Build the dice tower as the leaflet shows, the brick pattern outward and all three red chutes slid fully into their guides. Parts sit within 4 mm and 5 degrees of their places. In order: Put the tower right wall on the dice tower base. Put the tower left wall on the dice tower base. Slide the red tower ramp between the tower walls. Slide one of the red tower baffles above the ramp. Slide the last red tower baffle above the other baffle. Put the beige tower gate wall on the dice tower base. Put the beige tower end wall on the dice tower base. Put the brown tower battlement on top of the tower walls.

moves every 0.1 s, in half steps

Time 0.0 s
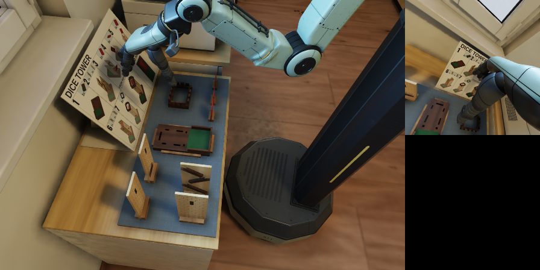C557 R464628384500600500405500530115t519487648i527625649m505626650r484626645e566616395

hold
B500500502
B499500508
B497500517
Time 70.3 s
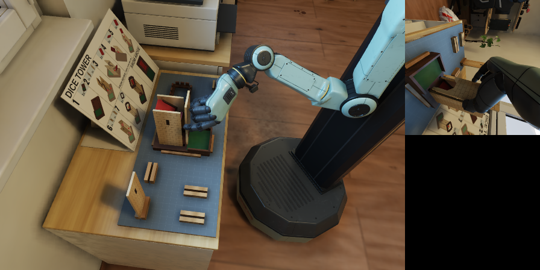C557 R492659373417555509488500401038t519517649i519594650m508554576r487551567e621650386

R489520503
R494510501
hold
hold
hold
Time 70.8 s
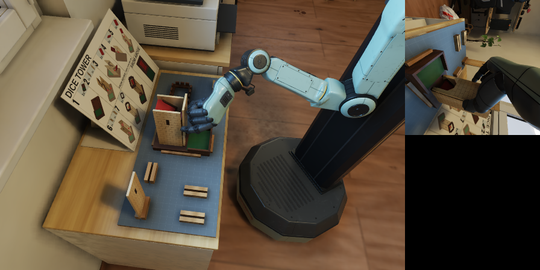C557 R490662373417555509489500401038t519517649i519594650m508554576r487551567e620650386

R500502500
hold
R499502502
R497502501502500501500
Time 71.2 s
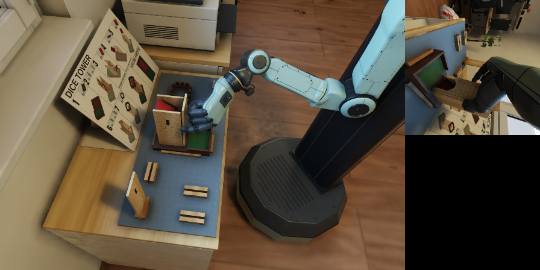C557 R490662373417554509489500401038t519517649i519594650m508554576r487551567e620650386

R498506499
R500510500
R500510500
R500510500499500497500
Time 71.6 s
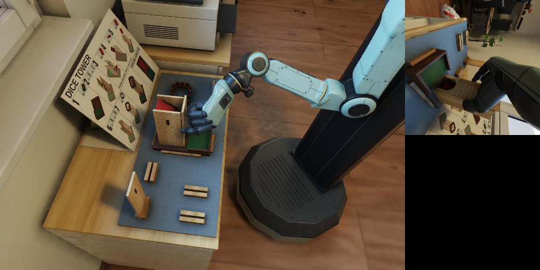C557 R490664373417554510489500401038t519517649i519594650m508554576r487551567e621650386

R500512500
R497510501
R497508501
R500504500
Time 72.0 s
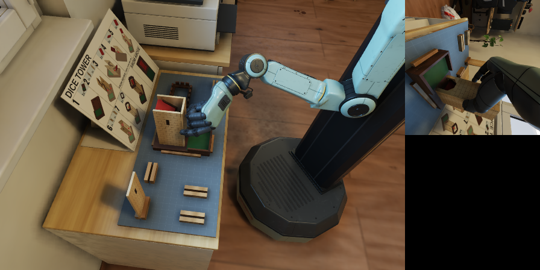C557 R490666373417555510489500401038t519517649i519594650m508554576r487551567e620650386

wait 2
R500502500
Rt500513499i502486499
Rt500503500i500497500
Rt500499500i500501500
hold
Rt501499500
Ri501500500
Rt500497500i500503500
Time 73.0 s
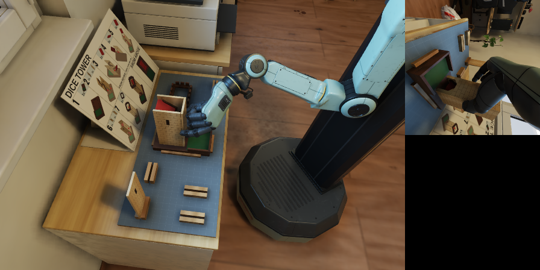C557 R490666373417555510489500401042t519515649i519597650m508554576r487551567e621650386

Rt501493500i501507500m500499505r500498505
Rt500494500m500500507r500497507
Rt501497500m500500507r500497508
Ri500501500m500500507r500499507
